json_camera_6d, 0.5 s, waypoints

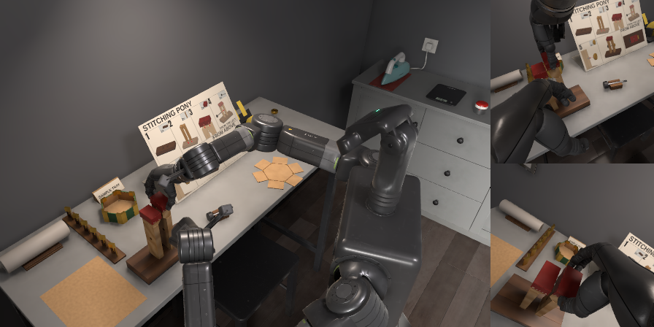R -234 100 1132, -20 78 59, -77 -50 40, 47, tips 15 15 124, 23 77 126, 6 77 125, -10 43 56, -22 42 51. L -115 201 1072, 26 48 83, 69 51 -51, 66, tips 15 -6 124, 24 -88 126, 6 -87 125, -10 -40 66, -21 -40 59. Base. Camera 1000, 0 -79 -61
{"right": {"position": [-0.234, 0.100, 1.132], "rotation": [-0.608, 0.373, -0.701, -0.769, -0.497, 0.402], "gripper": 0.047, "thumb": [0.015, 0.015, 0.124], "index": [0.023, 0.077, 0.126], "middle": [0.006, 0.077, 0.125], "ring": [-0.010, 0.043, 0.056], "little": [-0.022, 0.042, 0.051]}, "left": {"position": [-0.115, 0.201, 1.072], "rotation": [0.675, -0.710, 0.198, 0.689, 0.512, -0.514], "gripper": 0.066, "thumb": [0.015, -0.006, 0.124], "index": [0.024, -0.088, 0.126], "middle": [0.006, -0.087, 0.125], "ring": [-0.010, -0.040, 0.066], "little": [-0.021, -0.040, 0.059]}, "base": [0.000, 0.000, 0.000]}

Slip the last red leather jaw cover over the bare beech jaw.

{"right": {"position": [-0.237, 0.104, 1.138], "rotation": [-0.607, 0.366, -0.705, -0.775, -0.469, 0.424], "gripper": 0.032, "thumb": [0.017, 0.033, 0.121], "index": [0.023, 0.069, 0.125], "middle": [0.006, 0.069, 0.123], "ring": [-0.010, 0.043, 0.056], "little": [-0.021, 0.041, 0.051]}, "left": {"position": [-0.115, 0.201, 1.073], "rotation": [0.676, -0.710, 0.200, 0.689, 0.511, -0.515], "gripper": 0.066, "thumb": [0.015, -0.007, 0.124], "index": [0.024, -0.088, 0.126], "middle": [0.006, -0.088, 0.125], "ring": [-0.010, -0.040, 0.066], "little": [-0.021, -0.040, 0.060]}, "base": [0.000, 0.000, 0.000]}
